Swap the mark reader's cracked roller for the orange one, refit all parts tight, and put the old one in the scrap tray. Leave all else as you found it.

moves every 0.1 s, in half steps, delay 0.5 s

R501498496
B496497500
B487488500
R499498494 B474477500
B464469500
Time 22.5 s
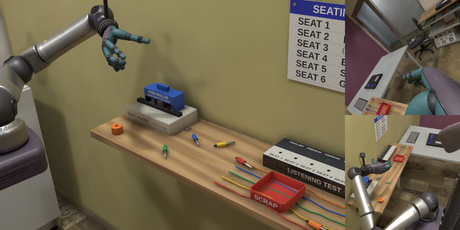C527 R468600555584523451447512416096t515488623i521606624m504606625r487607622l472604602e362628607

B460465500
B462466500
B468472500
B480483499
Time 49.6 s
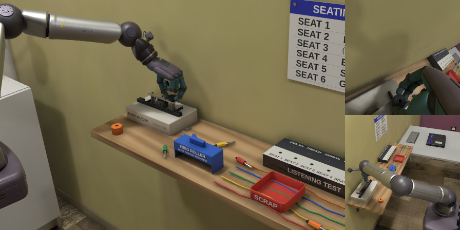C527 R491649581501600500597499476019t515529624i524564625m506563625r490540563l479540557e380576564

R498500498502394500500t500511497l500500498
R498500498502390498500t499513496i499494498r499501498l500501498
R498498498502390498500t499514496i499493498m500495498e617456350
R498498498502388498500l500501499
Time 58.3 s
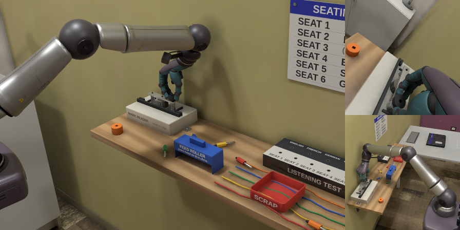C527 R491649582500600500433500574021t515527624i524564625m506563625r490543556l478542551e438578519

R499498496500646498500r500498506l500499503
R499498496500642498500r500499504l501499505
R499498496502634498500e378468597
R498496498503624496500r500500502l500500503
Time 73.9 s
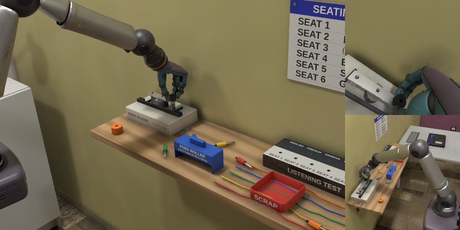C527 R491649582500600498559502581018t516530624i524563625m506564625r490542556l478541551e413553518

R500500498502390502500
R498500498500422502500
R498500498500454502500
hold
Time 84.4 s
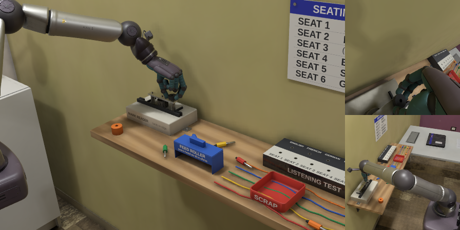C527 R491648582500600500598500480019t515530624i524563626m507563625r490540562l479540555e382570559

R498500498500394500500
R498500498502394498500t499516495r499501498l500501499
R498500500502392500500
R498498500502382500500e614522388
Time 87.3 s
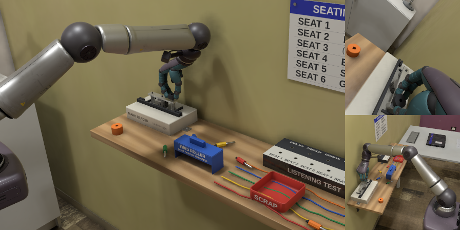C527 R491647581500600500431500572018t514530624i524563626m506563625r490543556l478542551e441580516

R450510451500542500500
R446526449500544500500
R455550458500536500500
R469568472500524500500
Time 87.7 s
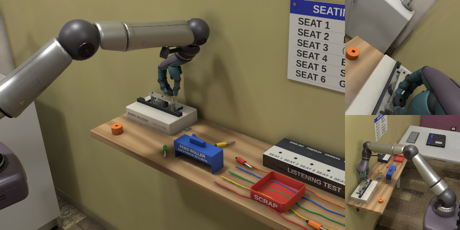C527 R490643580500600500433500575018t514530624i524563626m506563625r490543556l478542551e439576514

R484568484
R493554493500506500500
R497536496
R498524498
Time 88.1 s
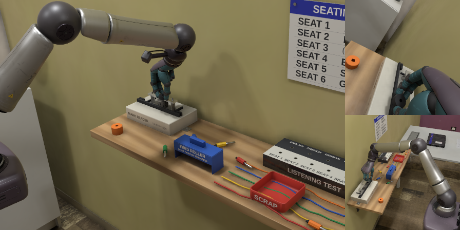C527 R482646573500600500451500587018t514530624i524563626m505563625r490543556l478542551e430563506

R498514498
hold
hold
hold
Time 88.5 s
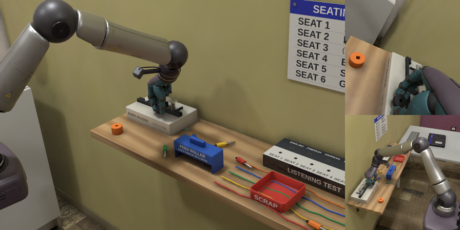C527 R480656571500600500456500590018t514530624i524563626m505563625r490543556l478542551e431563505

R498500500t501508499i499496499m500497499
Rt500501500i500500501m500500501
R498498500t500498500i500502500m500502500
R498496498t500496500i500504500m500504500
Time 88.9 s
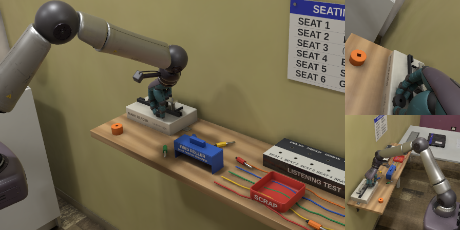C527 R480658571500600500457500590018t514529624i524563625m505562625r490543556l478542551e432564505

R498486498t500495499i500507499m500507499r500499502l500499501
R498474498500504500500t501496500r500496504l501498505
R498462498500514500500t501498500i500503500m501504500r500499505l500499504
R498456500500526500500r500499503l501498504
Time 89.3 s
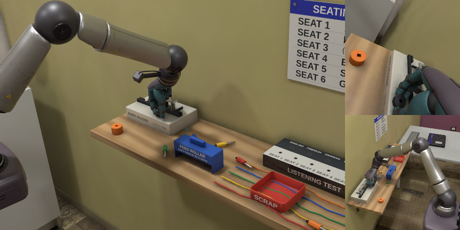C527 R480658571500600500457500590021t514527625i524564626m505563626r490543556l478542551e432564505

R498456500500536500500r500501504l501499504
R500456500500544500500l501499504
R500460502500546500500r500501503
R501466506500548500500r500500502
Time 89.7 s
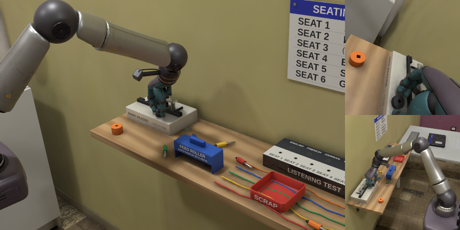C527 R480655571500600500458500591033t514523624i524571625m506570625r490541560l478540554e430562504

R504474513502548500500l500500501
R508482519500548498500r500499501
R511488524500550498500r500499501
R510494530500548498500
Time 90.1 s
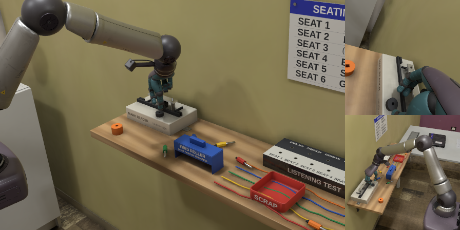C527 R480648572500600500479500598033t515523624i524571626m506571625r490541564l479539559e424556503

R512496530500550498500
R512498532502548500500
R514498530500548500500
R514498530500548500500
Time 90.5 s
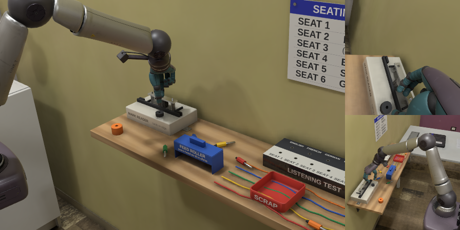C527 R482645574500600500505500600033t515523624i524571626m506571625r490541565l479539560e418552504

R512500530500548498500
R510502530500548498500
R509510523500548498500
R508518517500544500500
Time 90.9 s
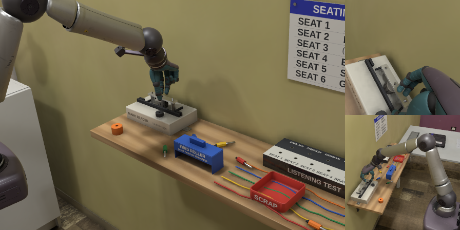C527 R484645579500600500532500595033t515523624i524571626m506571625r490540566l479539560e414550509

R505526509500536500500
R501528504500526498500
R500530500500516498500
R498528498
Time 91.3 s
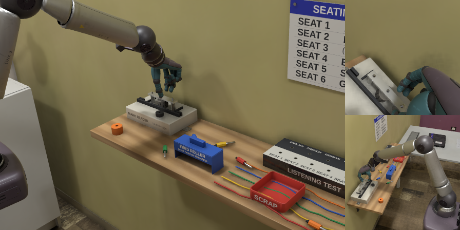C527 R486645584500600500555500583033t515523624i524571626m506571625r490540566l479539560e410550516

R499520496
hold
hold
hold
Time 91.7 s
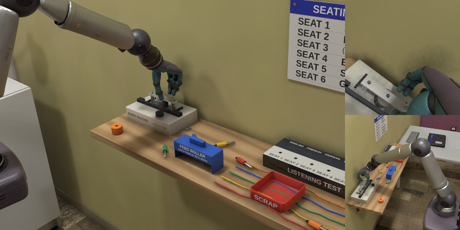C527 R486650586500600500569500573033t515523624i524571626m506571625r490540566l479539560e407551522

hold
hold
hold
R500498498
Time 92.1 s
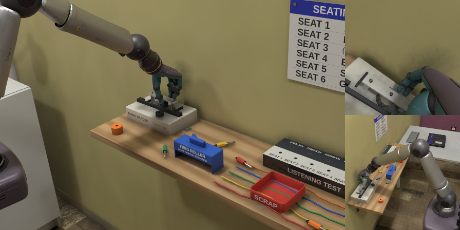C527 R486652586500600500570500572033t515523624i524571626m506571625r490540566l479539560e408551523

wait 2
R500498498t500506500i500494500m500496500
hold
Rt500505500i500494500m500495500
Rt500505500i500494500m500495500
Rt500504500i500494500m500495500
Rt500504500i500496500m500495500
Rt500499500i500499499m500495500
Rt501508498i499494498m500498499l500500499
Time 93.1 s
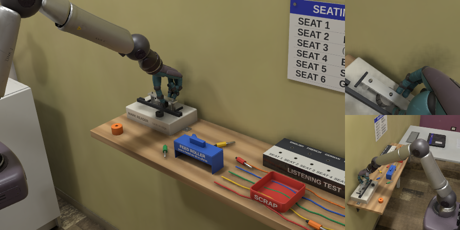C527 R487652586500600500570500572022t515528624i524565626m506566625r490540566l479539560e408552523

R498500498t501516495i498490497m499495497r500500497l501500498
Rt502522492i498488496m499492495l501500497
R498494498i498488496r500500497
R500486498t502520493i498487496m500491496r500500497l501500497
R500474498r500500497
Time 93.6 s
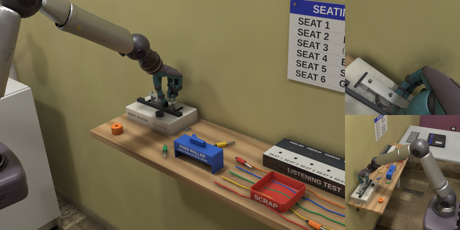C527 R487652586500600500570500572017t515530625i524562626m507562626r490540566l479539559e408552523

R500464498r500500497l500500498
R508462483r500500497l500500498
R526470457
R544482429r500501498l500501498
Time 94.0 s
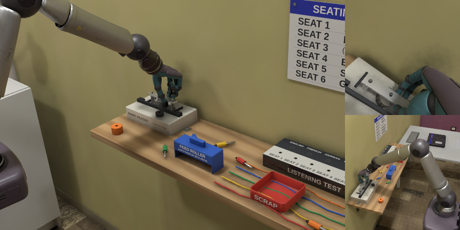C527 R487652586500600500570500572015t515532624i524561626m506562625r490540562l479539556e408551523

R558492409e532502458
R558510411e537508461
R546536427r499501499l500501499e544516470
R529554451e545520482
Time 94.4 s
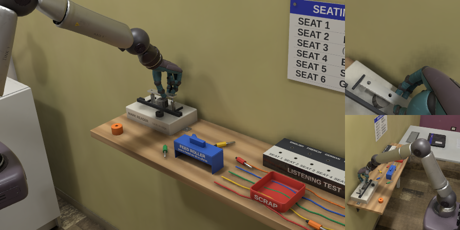C527 R488647584501600500570500572015t515532624i524561626m507562625r490540559l479539553e406550521

R514554474
R506542489r500501499l500501499
R501530496
R498520498
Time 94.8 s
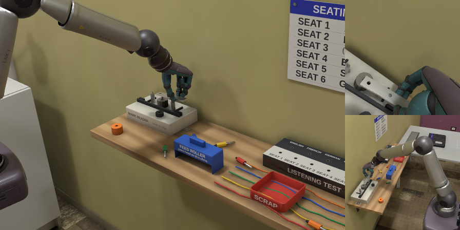C527 R497648571500600500570500572015t515532624i524561626m507562625r490541557l479540552e411551515

hold
hold
hold
hold
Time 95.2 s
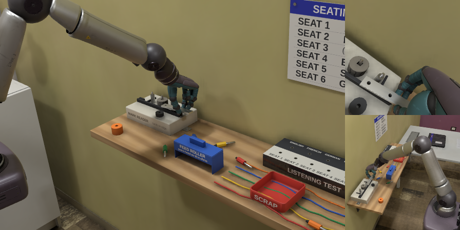C527 R499655568500600500570500572015t515532624i524561626m507562625r490542556l478541551e416553514

hold
Rt501510497i499494498m500496498
R498498498t501500500i500499500m500499500
Rt500498500i500502500m500502500
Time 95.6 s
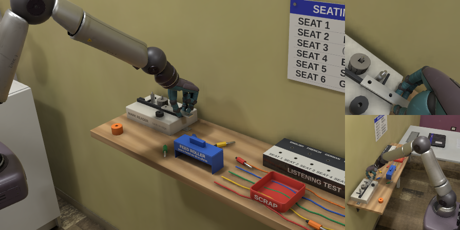C527 R499657568500600500570500572015t514532624i524561626m507562625r490542556l478541551e417554514

R498496498t500496500i500504500m500504500
R498486498t500491500i500513499m500511500r500499502l500499501
R498472500t500487500i500515499m500513500r500497503l501498505
R498444502t500491500i500510499m500509500r500499506l500499504
R493424509r500499504l500499503
R473428537r500500503l501499504
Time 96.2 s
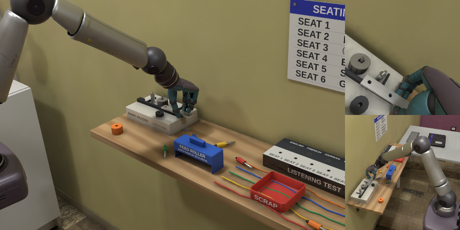C527 R498657568500600500570500572020t515529624i524563626m507564625r490542556l478541551e417553514

R449448568t501500500r500500502l501499504
R431472594r500500502
R424492603r500500502
R432514590r500500502l500500501
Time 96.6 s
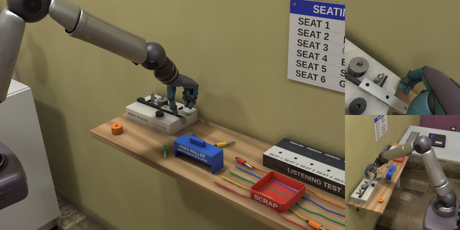C527 R498650568500600500570500572044t514518624i524577625m507576625r490540561l478540555e414551514

R446536570r500500502
R466548542
R483550520
R493544505
